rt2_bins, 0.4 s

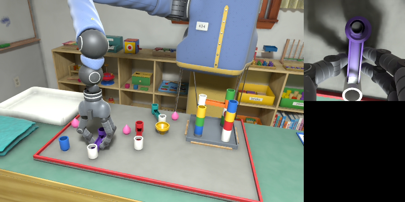R 835 -234 44, 0 0 -100, -34 94 0, 22, tips 0 -22 177, 15 23 178, -15 22 178. Base. Camera 1354 229 548, -81 -38 -44, -44 90 3

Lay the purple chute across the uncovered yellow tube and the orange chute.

0 128 128 131 128 128 128 248 128 141 122 128 119 124 128 117 124 128 128 128
